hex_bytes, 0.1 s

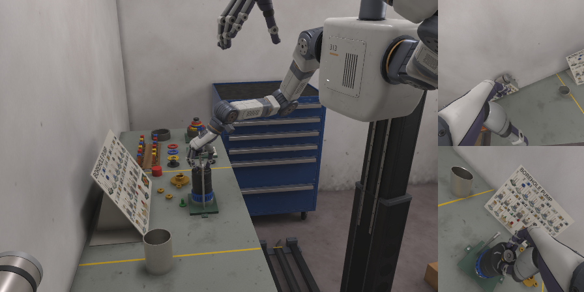R -74 615 1277, 0 100 1, -96 0 -30, 34, tips 15 22 124, 24 72 126, 6 71 125, -10 40 66, -21 39 59. L 60 92 761, 0 100 0, 93 0 38, 96, tips 15 12 123, 21 -106 124, 4 -106 125, -13 -107 122, -28 -104 102. Base. Camera 1589, 0 39 92, 100 1 0

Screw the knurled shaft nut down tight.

8008008007FF7FB5B4A4C800800800800800800800800800800800800800800800800800800800800800000800800800800800800800800800800800800800800800800800800
